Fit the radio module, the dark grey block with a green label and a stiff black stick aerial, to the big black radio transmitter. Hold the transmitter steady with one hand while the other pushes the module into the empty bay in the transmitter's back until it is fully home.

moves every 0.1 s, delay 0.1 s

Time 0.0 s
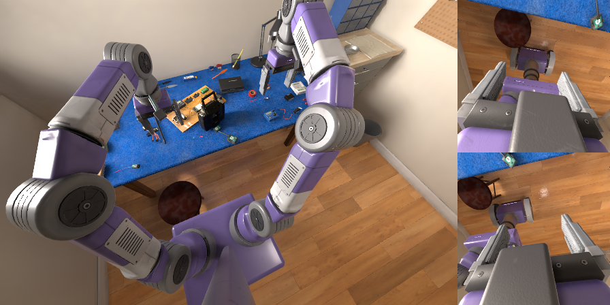C561 R543595368500600500592500538094e552563299 L446609335500600500593500538094e437562262

hold
R497507502500499500500 L500505505502502500500
R493517504500497500496 L500513512506505499500
R488528507499494499500 L499521519509508498500
R484536509499493499493 L498526525512511497500
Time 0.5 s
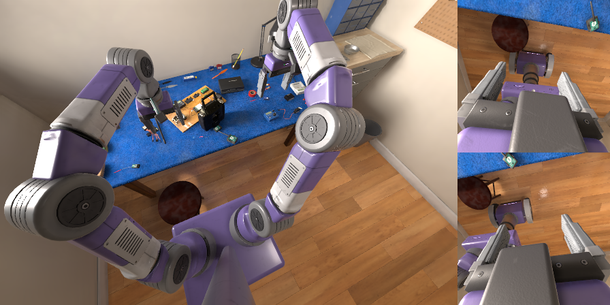C561 R541600370500600500591500541094e552563299 L446612339501600506594497533094e436562262

R482541511499492499500 L498530529514512497500
R482541511500492500491 L498531529515512497500
R481541511500492500500 L498531528515513497500
R481541511499492500497 L498530528515513497500
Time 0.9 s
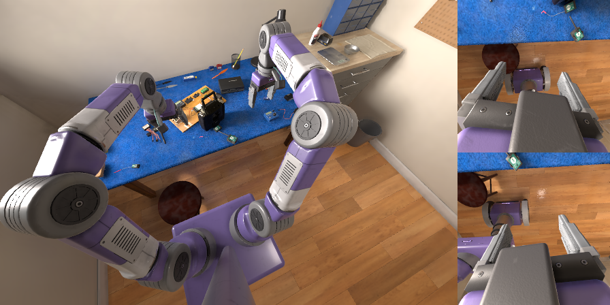C561 R533618374501600499586500551085e550564302 L445625351508597525598488514094e433563262

R481541511499492499500 L498530529514512497500
R481541511500492499500 L498530529514512497500
R481540511500491499500 L498531528515512497500
R481540511499492500495 L497530527515513497500
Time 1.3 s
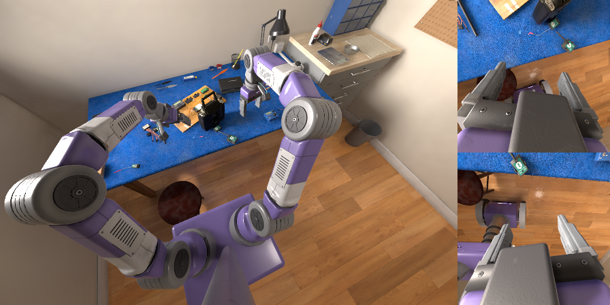C561 R525636379503600498579499562082e547568308 L444638363518589541598483493094e428566266

R481541511499492500500 L498530528515513497500
R481542512500492499500 L499530528515512497500
R481541511500492499500 L499530527514512497500
R481541511500492500500 L499529527514513497500
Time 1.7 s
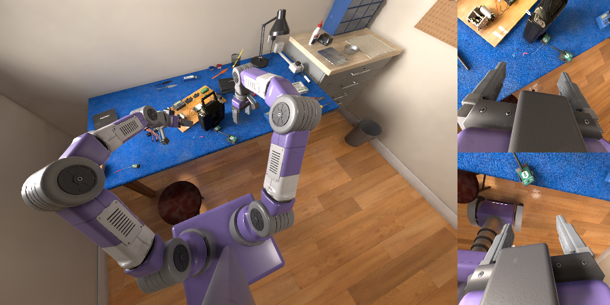C561 R517653384505600497571499571077e542574318 L443651375531578555594483471094e419575273

R482541511499492500500 L499529528515513497500
R483542511499492499500 L500529528515512497500
R483542510500492499500 L502528528515512497500
R484542509500492500500 L503528527515513497500
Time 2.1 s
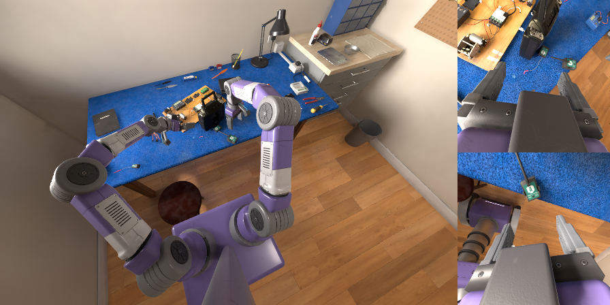C561 R509672388506600496561500579077e536583327 L444664386545564562586488451094e405594281

R485543509500492500500 L505527527515513496500
R487544508499492499500 L507526528515512496500
R490539506499492499500 L509522524513510497500
R495530503500494500500 L510516518509508498500
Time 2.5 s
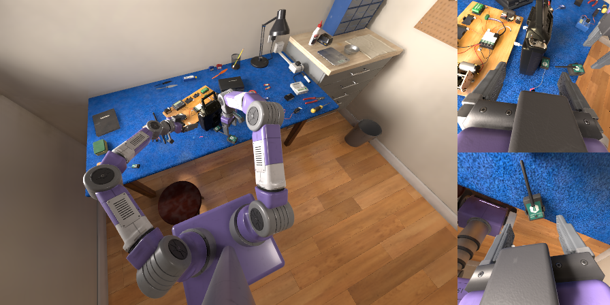C561 R503690392508600495551500586077e530595335 L446675398559548565575496434094e398622289

R498517501 L508508511506505499500
R500507500 L504503504
hold
hold
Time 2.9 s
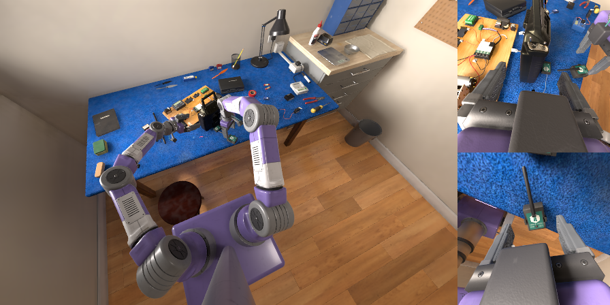C561 R502697393508600496548500588077e528600338 L449679402564542564571500429094e401635293

R501502499500500500489 L502501502500500500494
R501513500 L510508512
R501524500500499500487 L519515521500499500491
R501526500 L522517524
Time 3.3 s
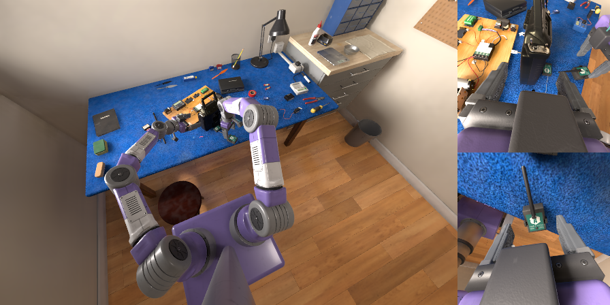C561 R502700393508600496548500588077e528602339 L451681406564542564571500429085e403636295

R501521500 L520514521
R500514500 L515510516
R500510500 L511507512
R500505500 L506504506
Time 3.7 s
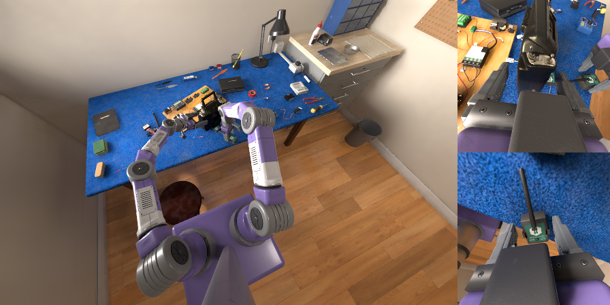C561 R502709392508600496547500588064e527607340 L459686414564542565571500430085e416643303

R500502500 L502501502
L500500500
R500500500500500500460 L500500500500500500460
R500500500500500500460 L500500500500500500460
R500500500500500500460 L500500500500500500460
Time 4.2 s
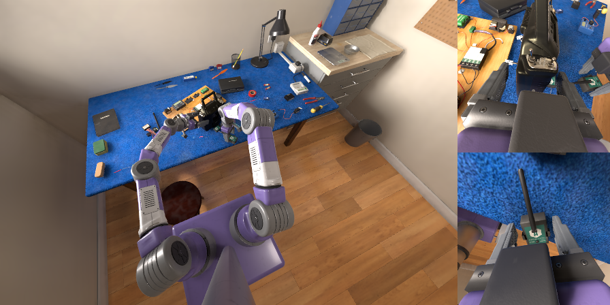C561 R502710392508600496547500588064e526608341 L460687415563542565571500430085e419644304

hold
R500500500500500500460 L500500500500500500460
R500500500500500500490 L500500500500500500460
R500500500500500500490 L500500500499500499490
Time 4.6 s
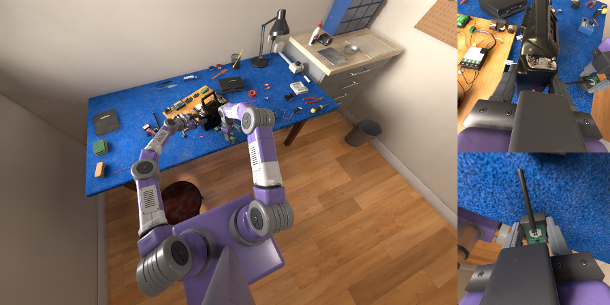C561 R502710392508600496547500588044e526608341 L460687415563542565571500430056e419644304

R500500500500500500490 L500500500499500499490
L500500500500500500490
hold
L500500500
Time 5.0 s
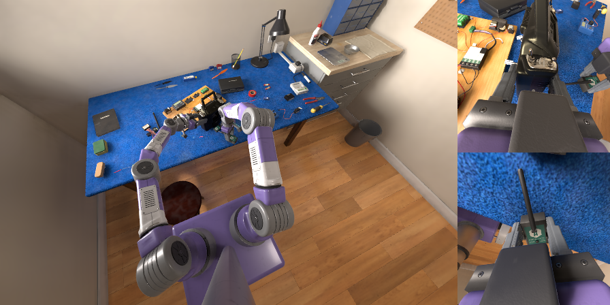C561 R502710392508600496547500588044e526608341 L460687415564542565571500430056e419644304

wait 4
R501495499501500501500
R501490498503501503500
R501486499506502509500
R500486500509502514500
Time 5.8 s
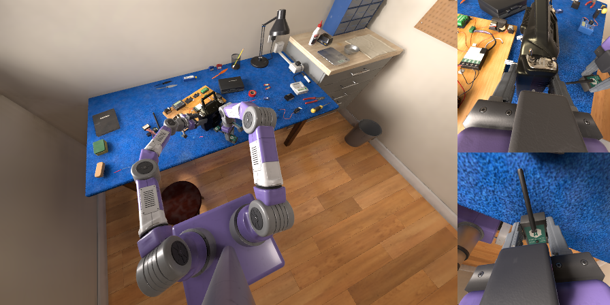C561 R503708392506600498548499588044e528605340 L460687414564542565571500430056e419644304

R500485501511503515500
R498485501511503516500
R497484502511503516500
R498484503512503516500
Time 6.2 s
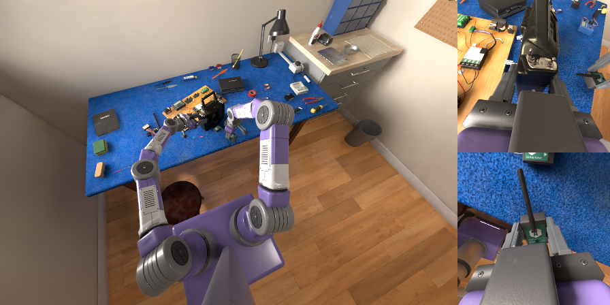C561 R502701392482597516552496585044e543593334 L460687415564542565571500430056e419644304

R497484504512503516500
R497484504511502516500
R496483506511502516500
R496483507512503516500
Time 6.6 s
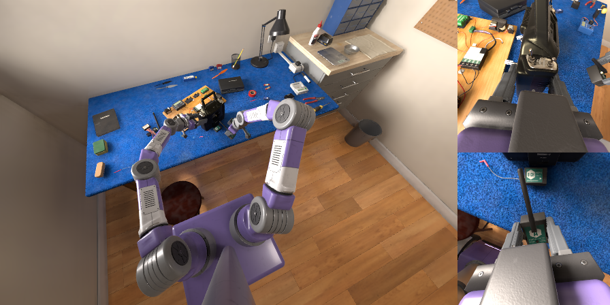C561 R501695394463588531556495582044e553591331 L460687415564542565571500430056e419644304

R494484508512503516500
R494485509512502516500
R493485510511502516500
R493485511511503516500
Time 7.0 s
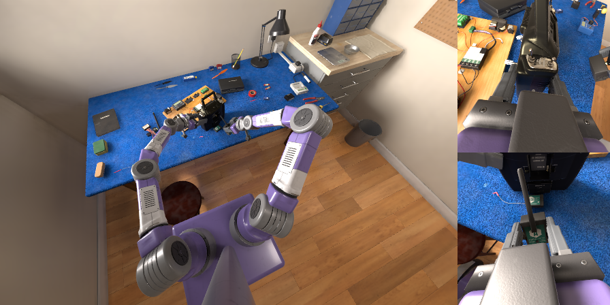C561 R499688397446570547561494579044e568596328 L460687415564542564571500430056e419644304

R491487511512503516500
R491488511512503516500
R491489512512503516500
R491490512512503516500
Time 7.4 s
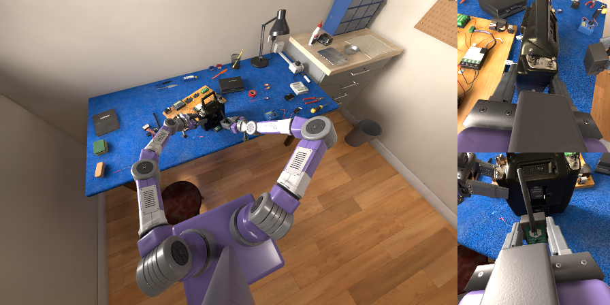C561 R495682402435547560566496575044e580611327 L460687414564542564571500430056e419644304

R490491512512502517500
R491492512511502516500e510560497 Le500500500
R494495510509503513500
R495497506507502509500
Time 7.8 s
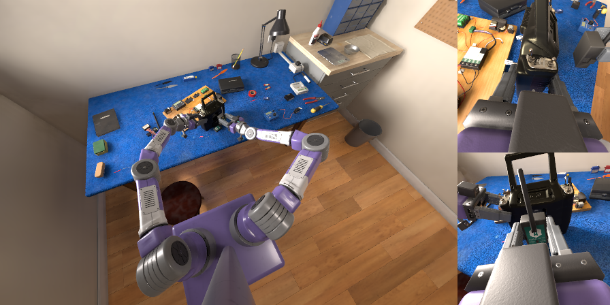C561 R491678408429520568569499572044e587635327 L460687414564542565571500430056e419644304

R497498503504501505500
hold
hold
hold
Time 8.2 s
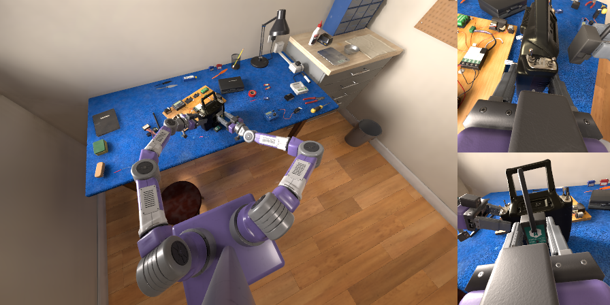C561 R490677409430509570571500571044e587645326 L460687415564542565571500430056e419644304

hold
R493515507501500500500
R488528514
R486526515
R489515513
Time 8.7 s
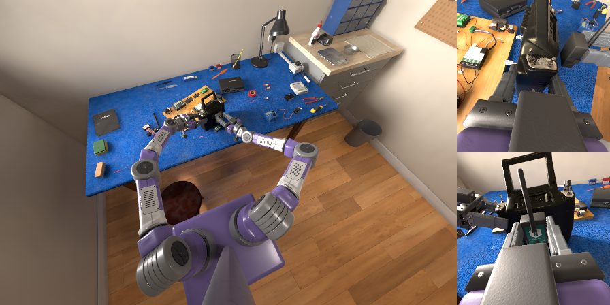C561 R488683412429508570571500571044e584652327 L460687415563542565571500430056e419644304

R494507507
R498502503
hold
hold
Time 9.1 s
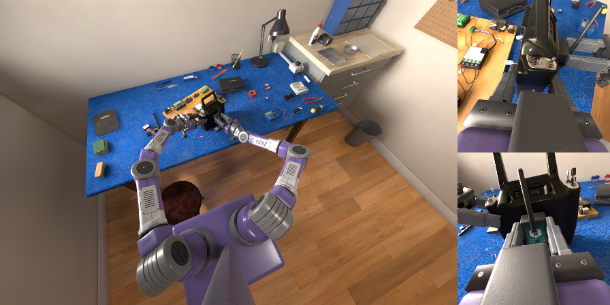C561 R484687416429508570571500571044e580657329 L460687415563542565571500430056e419644304

R500499501
R499498502501499500500
hold
R500500500500500500500
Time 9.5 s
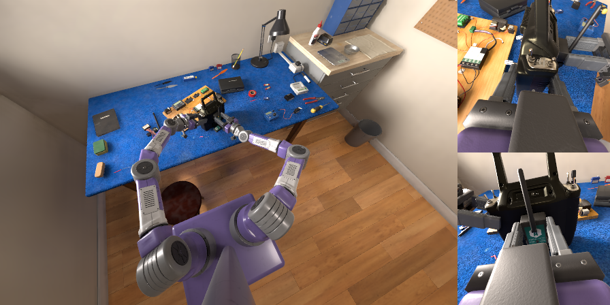C561 R484687416429508570570499571044e579658329 L460687415563542565571500430056e419644304

hold
R500500500
hold
hold
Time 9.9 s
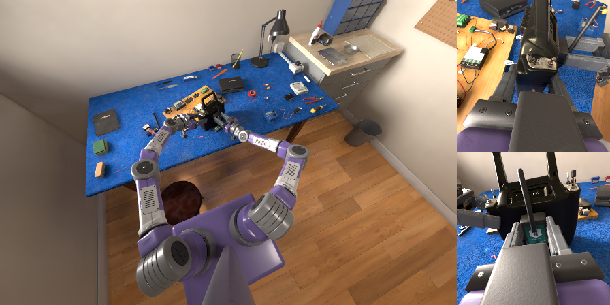C561 R484687416429508570570499571044e579658329 L460687415563542565571500430056e419644304

hold
R499500501
R497500503
R496500504
R497500503
R497500503
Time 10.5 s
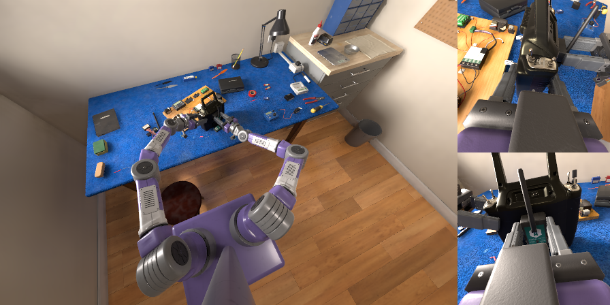C561 R483687417429508570570499571044e578658329 L460687415563542565571500430056e419644304

R496499503
R496499503
R497500504
R497500504
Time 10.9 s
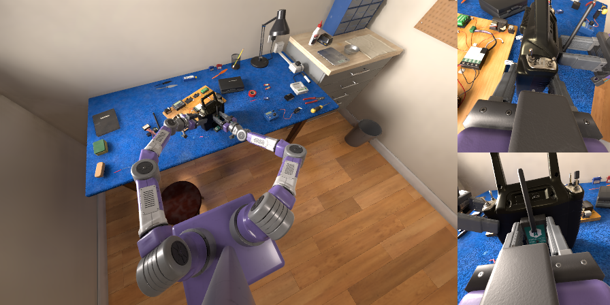C561 R482686419429508570570499571044e577658330 L460687415563542565572500430056e419644304

R497500503
R498500502
R499500501
hold
